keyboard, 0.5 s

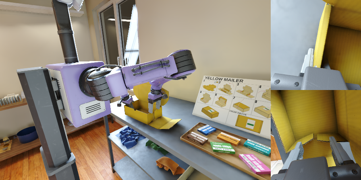R 101 384 829, -9 99 12, 74 -1 67, 66. L -65 446 994, 28 91 29, 69 2 -72, 15. Base. Camera 469, -2 27 96, 100 8 0

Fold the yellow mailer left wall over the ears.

R> r22 L> a1 r19 w1 i1 x2
